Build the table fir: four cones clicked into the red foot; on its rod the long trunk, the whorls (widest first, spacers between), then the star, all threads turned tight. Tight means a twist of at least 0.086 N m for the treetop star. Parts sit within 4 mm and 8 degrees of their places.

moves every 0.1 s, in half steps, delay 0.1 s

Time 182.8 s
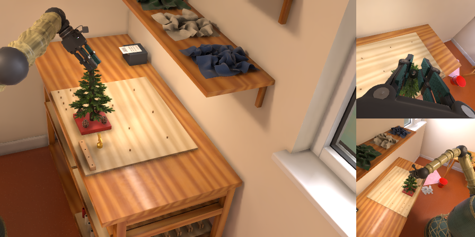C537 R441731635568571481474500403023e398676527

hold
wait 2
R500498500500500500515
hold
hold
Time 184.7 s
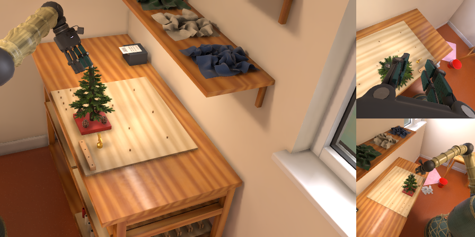C537 R434726617551583476456501410041e392670514

R525596442514532526500e539562449
R527604457514532523500e540566461
R532606467516532522500e539570465
R538606472518532522500e536572465
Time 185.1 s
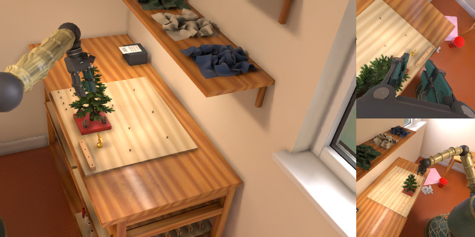C537 R440747605528593476435500424041e400683502

R541604475523532520500e534576461
R542604476525534520500e531578458
R541602478525534520500e527580454
R540598479525530517500e523580456
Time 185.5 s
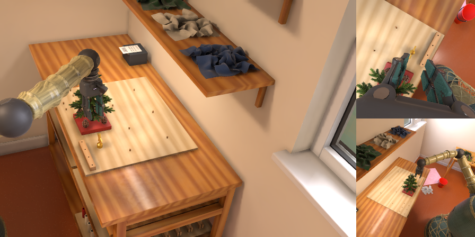C537 R450770600508599488418500442041e408699494

R529582485520522510500e515562462
R517558493512512505500e509542478
R504530501504504501500
hold
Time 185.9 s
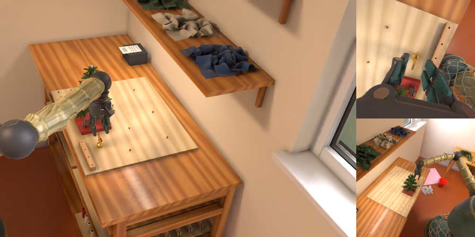C537 R455786597500600499411499454041e412712487

R500498500501500498500
hold
R500502500
R499524502
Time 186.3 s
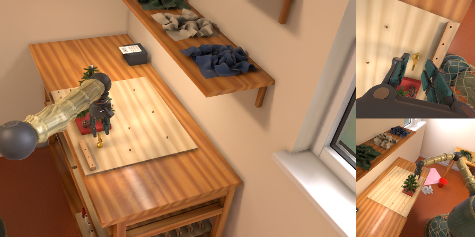C537 R455787597500600500411500455041e412713486

R499546502
R500556500e510528501
R502550501
R500530500
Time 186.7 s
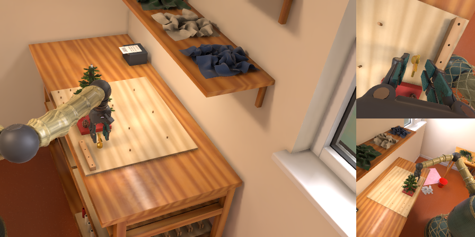C537 R455796597500600500411500454041e413717487

hold
hold
hold
hold
hold
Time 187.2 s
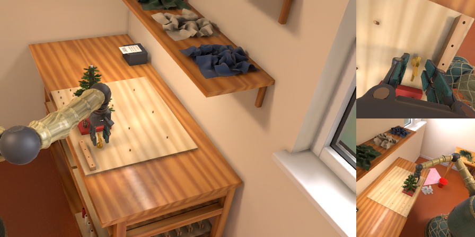C537 R455799597500600500411500455041e414718487

R500500500500500500460
R500500500
hold
hold
hold
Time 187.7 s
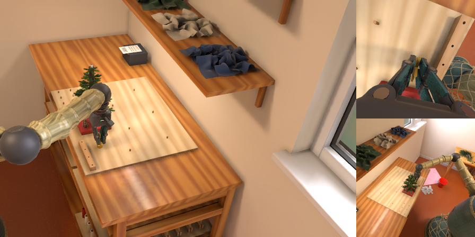C537 R455799597500600500411500455006e414718487

hold
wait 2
R499462502500496500500
R497424503500490500500e490472496
R492402512500470500500e490470499
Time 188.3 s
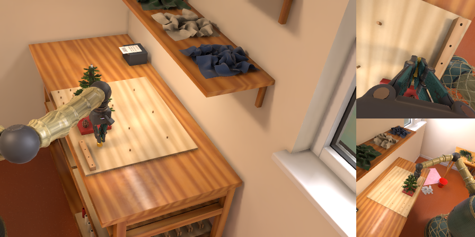C537 R455794597500600500412500453006e413717487

R488406516502448501500e492472506
R487414521502438501500e494474510
R486420522500436500500e497480513
R485424524500436500500e498482517
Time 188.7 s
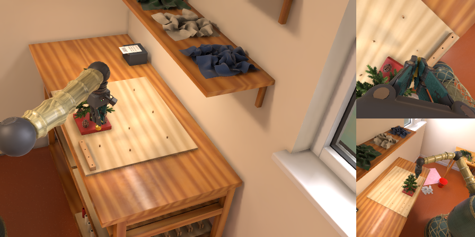C537 R453774601500600501436501423006e411711487

R485426524500438500500e498482520
R485424524500438500500e500482521
R485422524500436500500e499480523
R486420522500436500500e499480523
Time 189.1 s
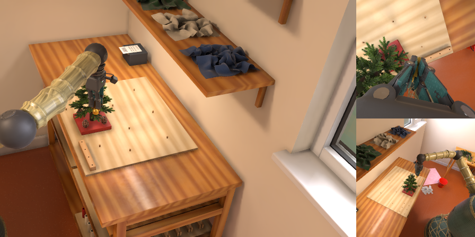C537 R449757606500600501479501402006e411707491

R486420519500436500500e499482523
R484418518500436500500e497480524
R484420518499436502500e496480526
R483424522500438500500e499480531
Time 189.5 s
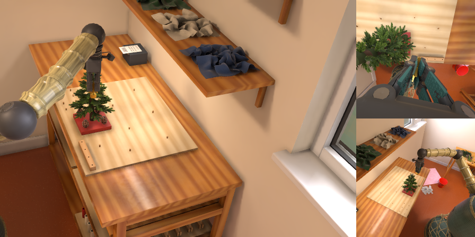C537 R446739610500600500528501404006e410702496

R483430528500438500500e491464535
R484436536500436500500e486454541
R483442546500436500500e492468549
R485450556501436498500e501484557
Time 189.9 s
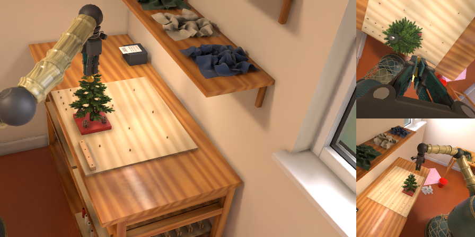C537 R442724616499600500569500428006e408695503

R488460559501438498500e505494561
R486472552500450500500e506498553
R487484542500462500500e504500541
R493494523501480498500
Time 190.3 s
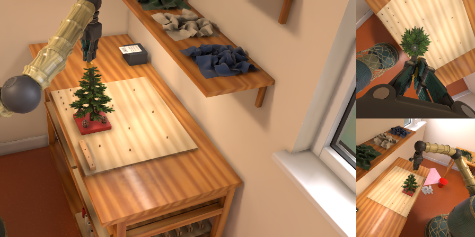C537 R439716628499600500593500462006e409693516

hold
R501498498
R500498500500500500500
R500500503
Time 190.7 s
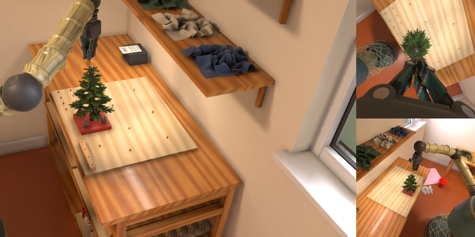C537 R439716630500600501595500467006e409693518

R502502515
R504502525
R505506528
R503508521
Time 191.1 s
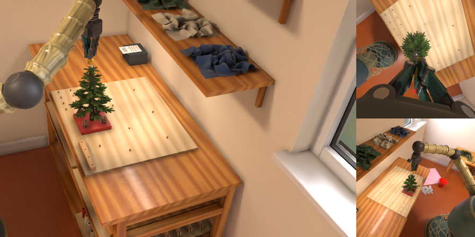C537 R440716633500600500595500468006e409693521

R502506510e507510514
R500506506e506510508
hold
hold
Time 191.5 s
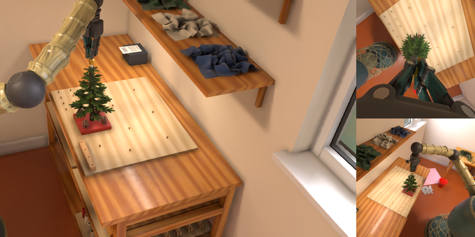C537 R441718636500600500595500467006e410694524

hold
hold
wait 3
R498500499
R498504499
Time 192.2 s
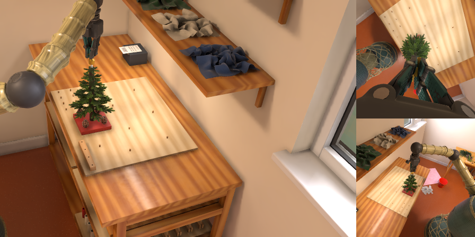C537 R440718636500600500595500467006e410694524

R500508500
R499510502
R499510502
R500508500
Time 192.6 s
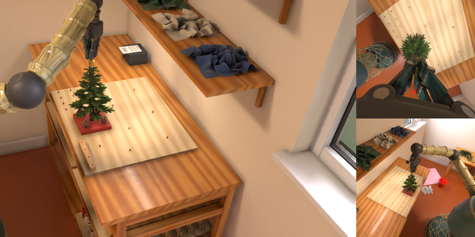C537 R440720636500600500595500467006e410695524

R500506500
R500504500
R500504500
R499506502
